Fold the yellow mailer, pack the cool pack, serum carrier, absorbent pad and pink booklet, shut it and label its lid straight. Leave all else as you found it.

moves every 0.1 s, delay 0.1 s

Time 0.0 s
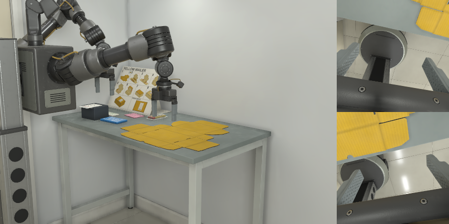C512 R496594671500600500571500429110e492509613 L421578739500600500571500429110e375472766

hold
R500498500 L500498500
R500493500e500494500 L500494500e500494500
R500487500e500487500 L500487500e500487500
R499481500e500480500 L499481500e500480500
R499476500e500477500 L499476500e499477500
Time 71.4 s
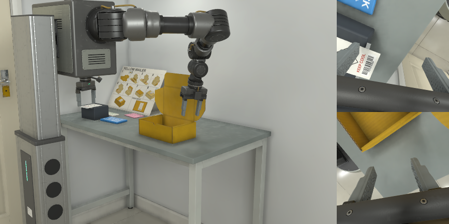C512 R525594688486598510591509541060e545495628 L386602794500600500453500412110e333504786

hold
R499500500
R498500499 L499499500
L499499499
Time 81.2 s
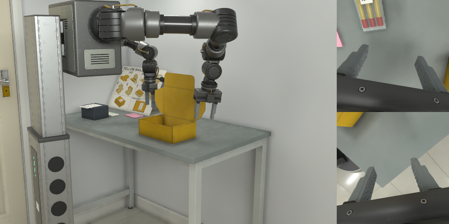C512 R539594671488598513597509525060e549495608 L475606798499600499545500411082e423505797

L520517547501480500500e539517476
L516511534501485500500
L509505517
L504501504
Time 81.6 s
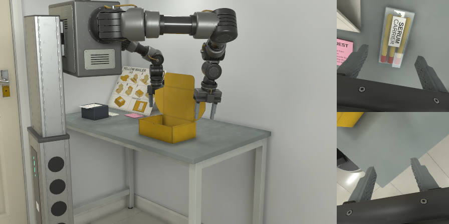C512 R539594671488598513597509525060e549495608 L482613818499600499569500427082e438513789

hold
hold
L500514496500499499500
L500527493
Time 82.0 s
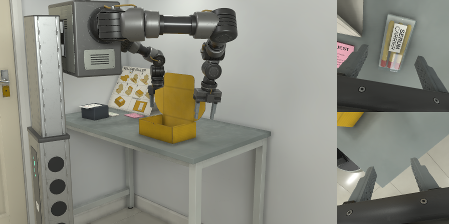C512 R539594671488598513597509525060e549495608 L483613820500600500570500428082e439514787

L500532493
L500526497501500500491
L500518499
L500511500
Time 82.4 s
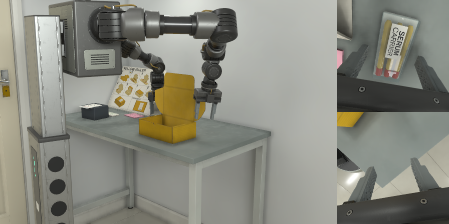C512 R539594671488598513597509525060e549495608 L483623817500600500570500429082e442522783

L501505500
hold
hold
L500500500500500500478
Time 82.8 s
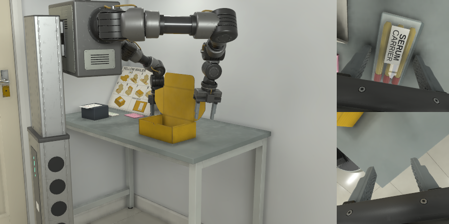C512 R539594671488598513597509525060e549495608 L483626818500600500570500429073e443525781

hold
hold
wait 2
L499500500500500500494
hold
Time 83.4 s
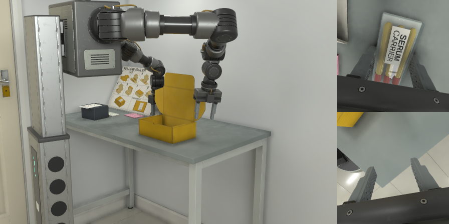C512 R539594671488598513597509525060e549495608 L483627818500600500571500429056e443525781

hold
L500500500
hold
L499490499
L498471497500501500500
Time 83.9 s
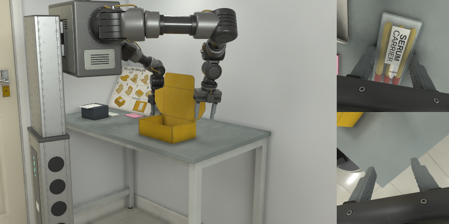C512 R539594671488598513597509525060e549495608 L483627818500600500571500429056e443525781

L491461488499505500500
L481467472499512500500
L472477460500518500500
L467481451500522500500e456478523
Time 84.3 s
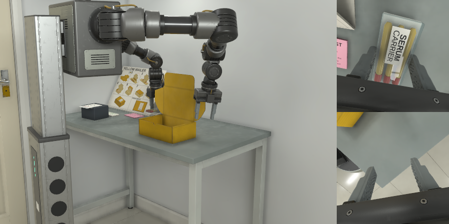C512 R539594671488598513596509525060e549495608 L480615813500600500565500424056e431514792

L462482444499525500500e462481518
L460483439499526500500e466484514
L458484437499527501500e473489510
L464483435499528501500e487491505
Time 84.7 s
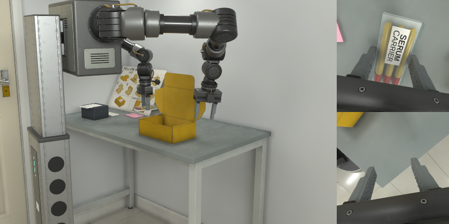C512 R539594671488598513597509525060e549495609 L466608791501600501537501407056e415506800

L473484433499530501500e505494499
L496489433499531501500e531498491
L521494435499531501500e556501480
L541497440500530501500
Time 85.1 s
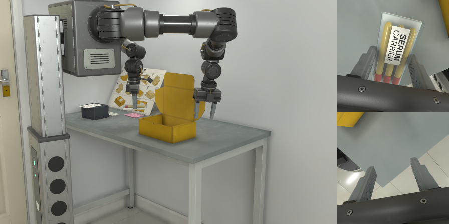C512 R539594671488598513597509525060e549495608 L456601765501600500498500400056e415503800

L551499443500528501500
L553500446500527500500
L552500447499526500500e561502453
L551501448499526499500e555499451
